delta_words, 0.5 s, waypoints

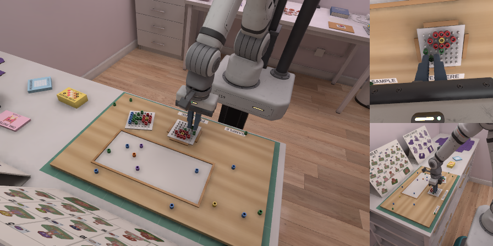R 66 480 498, 0 100 1, -93 0 37, 9. Camera 528, 6 69 72, 100 -8 0

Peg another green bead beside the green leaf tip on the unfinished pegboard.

R down 7 tipaway 0 close 3
